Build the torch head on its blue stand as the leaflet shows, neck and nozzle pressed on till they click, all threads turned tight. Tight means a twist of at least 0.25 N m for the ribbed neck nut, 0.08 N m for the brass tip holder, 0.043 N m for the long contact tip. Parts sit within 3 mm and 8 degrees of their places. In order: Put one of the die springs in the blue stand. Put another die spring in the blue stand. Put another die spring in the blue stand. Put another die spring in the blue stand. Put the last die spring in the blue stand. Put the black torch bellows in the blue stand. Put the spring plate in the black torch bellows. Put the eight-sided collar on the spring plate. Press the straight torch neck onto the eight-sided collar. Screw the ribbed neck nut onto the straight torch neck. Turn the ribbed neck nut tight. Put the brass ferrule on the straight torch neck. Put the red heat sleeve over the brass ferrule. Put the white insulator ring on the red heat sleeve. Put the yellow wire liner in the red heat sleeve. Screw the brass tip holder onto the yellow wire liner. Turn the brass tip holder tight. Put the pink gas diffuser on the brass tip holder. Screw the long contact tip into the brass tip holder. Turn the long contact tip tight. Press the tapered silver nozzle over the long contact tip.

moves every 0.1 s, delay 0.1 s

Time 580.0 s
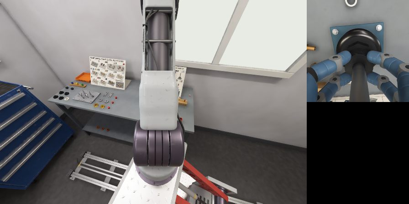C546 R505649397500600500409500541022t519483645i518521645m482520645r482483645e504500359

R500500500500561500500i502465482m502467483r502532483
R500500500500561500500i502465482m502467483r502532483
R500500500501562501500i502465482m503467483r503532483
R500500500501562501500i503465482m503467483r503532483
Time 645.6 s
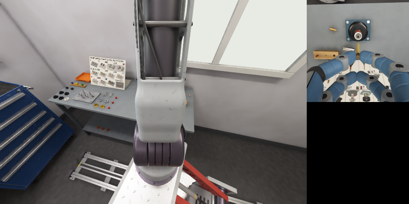C546 R506590402500600499403501525002t519491646i518510646m482503647r482493646e504475323

R500543500
R501534500
R501525500
R500513501
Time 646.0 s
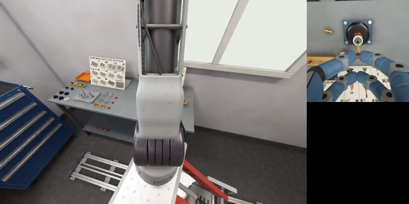C546 R506604402500600499403500525002t519491646i518510646m482503647r482493646e504478330

hold
hold
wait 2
R501501500
R501503500
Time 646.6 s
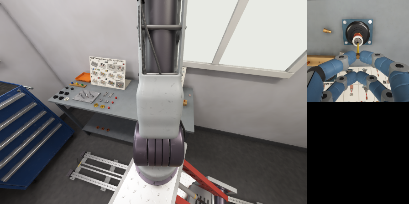C546 R506607402500600500403500525002t519491646i518510646m482503647r482493646e504479333

R501504500
R500503500
R500504500
R500505500
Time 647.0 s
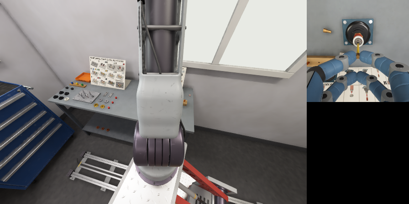C546 R506608402500600500403500525002t519491646i518510646m482503647r482493646e504480333

R500506500
R500505500
R500504500
hold
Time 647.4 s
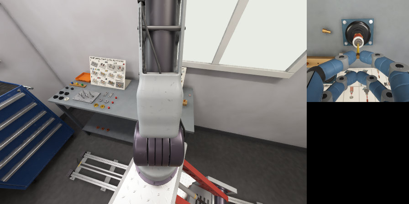C546 R506610402500600500403500525002t519491646i518510646m482503647r482493646e504480335

R500500500
hold
R500501500
R500508500
R500516500
R500523500
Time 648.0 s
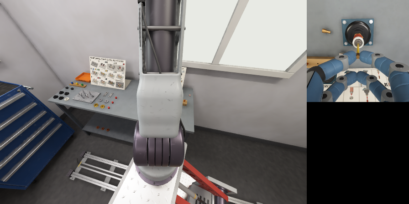C546 R506612402500600500403500525002t519491646i518510646m482503647r482493646e504481336

R500525500
R500524500
R500520500
R500514500
